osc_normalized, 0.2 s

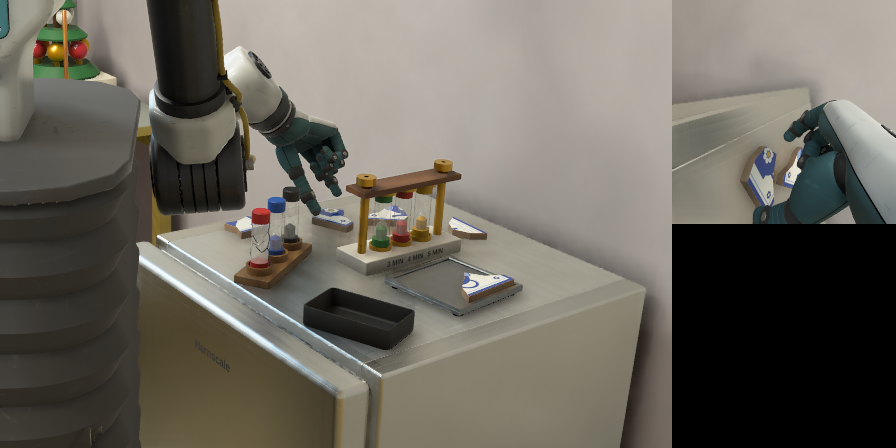R 494 -401 766, -24 -47 -85, 90 -45 -1, 50, tips 16 3 125, 15 91 126, 6 44 74, -10 40 66, -22 39 59. Base. Camera -928 -201 1251, 93 -14 -34, -13 -99 5

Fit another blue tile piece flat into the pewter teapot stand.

[-0.008, -0.002, 0.006, 0.000, 0.000, 0.000, -0.04, 0.000, 0.000, 0.000, 0.000, 0.000, 0.000, 0.000, 0.000, 0.000, 0.000, 0.000, 0.000, 0.000, 0.000, 0.000, 0.000, 0.000, 0.000]
